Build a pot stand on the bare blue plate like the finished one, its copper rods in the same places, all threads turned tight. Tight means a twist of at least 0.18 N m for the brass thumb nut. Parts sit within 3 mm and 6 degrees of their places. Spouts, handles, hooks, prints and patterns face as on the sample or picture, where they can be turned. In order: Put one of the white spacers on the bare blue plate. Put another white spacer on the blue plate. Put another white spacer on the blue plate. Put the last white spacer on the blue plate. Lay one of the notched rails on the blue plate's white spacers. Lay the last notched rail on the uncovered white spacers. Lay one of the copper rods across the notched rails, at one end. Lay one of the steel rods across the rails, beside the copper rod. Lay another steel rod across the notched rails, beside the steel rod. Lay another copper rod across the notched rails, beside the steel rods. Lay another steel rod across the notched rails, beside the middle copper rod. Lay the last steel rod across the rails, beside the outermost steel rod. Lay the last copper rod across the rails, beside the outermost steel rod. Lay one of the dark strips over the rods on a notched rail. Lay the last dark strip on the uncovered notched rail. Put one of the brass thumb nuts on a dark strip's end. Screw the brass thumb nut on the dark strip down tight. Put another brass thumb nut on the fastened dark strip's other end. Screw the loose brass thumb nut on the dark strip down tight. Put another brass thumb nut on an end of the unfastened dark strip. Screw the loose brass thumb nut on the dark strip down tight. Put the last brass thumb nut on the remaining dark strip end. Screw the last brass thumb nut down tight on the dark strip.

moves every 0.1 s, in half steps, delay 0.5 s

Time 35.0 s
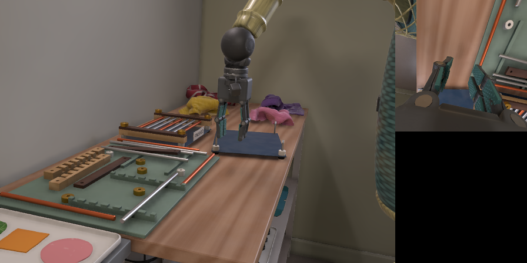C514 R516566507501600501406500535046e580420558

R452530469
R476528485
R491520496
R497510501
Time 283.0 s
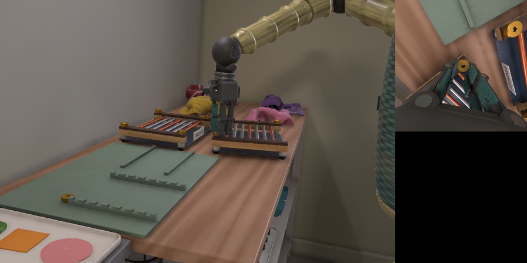C514 R516572547500600500462500592024e613466600

R501494498500502500500
hold
hold
R501498498
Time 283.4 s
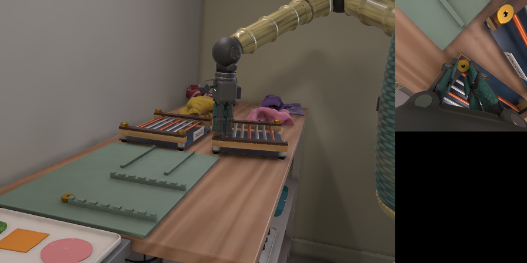C514 R516572546500600500481500598024e613466599

hold
hold
hold
hold
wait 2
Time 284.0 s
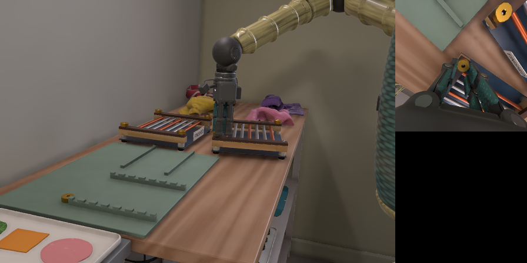C514 R516572546500600500482500598024e613465599

hold
R501500498500500500511
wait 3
R498498499500498500500
R498496499500492500500
R496496499500484500500
R496498499500470500500
R494500500500456500500e496506500
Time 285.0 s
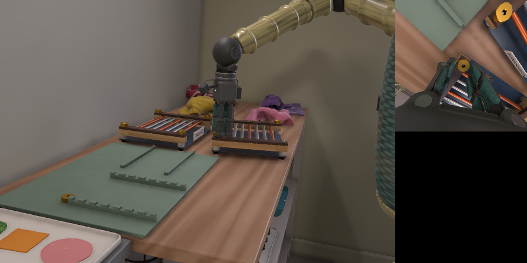C514 R516572546500600500482500598035e613465599

R492500499500446500500
R492500499500440500500e494506500
R491500496500436500500e493510502
R491502496500440500500e493510502
